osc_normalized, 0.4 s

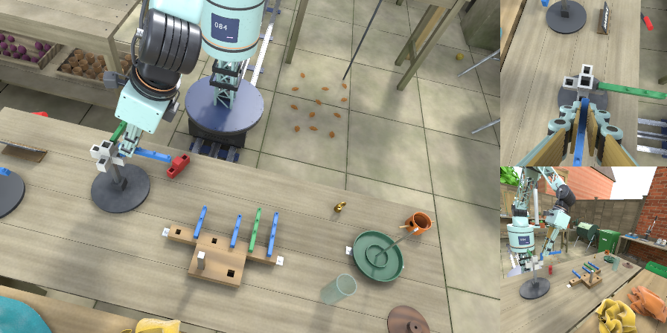R 975 -39 1031, 4 -38 -93, -100 -2 -4, 11. Base. Camera 1386 271 1679, -56 -1 -83, -20 97 12

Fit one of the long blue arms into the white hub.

[0.009, 0.005, -0.002, 0.009, -0.002, -0.016, 1.00, 0.000, 0.000, 0.000]
